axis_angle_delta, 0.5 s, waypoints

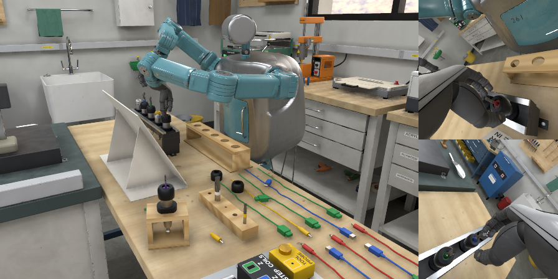R 454 -235 244, 1 -1 -100, 46 -89 1, 37, tips 15 20 124, 24 73 125, 7 73 125. L 469 -23 174, 0 -1 -100, 64 76 -1, 50, tips 18 -14 124, 24 -80 125, 5 -79 125. Base. Camera 970 1204 521, -47 -82 -34, -87 50 0

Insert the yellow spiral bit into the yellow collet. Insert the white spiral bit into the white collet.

right position: 0.2 13.5 -0.6; rotation: 0.01 0.01 1.00 31.0; gripper: 3.4; thumb: 0.0 0.3 0.0; index: 0.0 0.0 0.0; middle: 0.0 -0.1 0.0
left position: 1.6 5.0 5.4; rotation: 0.01 -0.01 1.00 16.3; gripper: 3.8; thumb: -0.3 -0.6 0.0; index: 0.0 0.6 0.0; middle: 0.1 0.5 0.0
base: 0.0 0.0 0.0
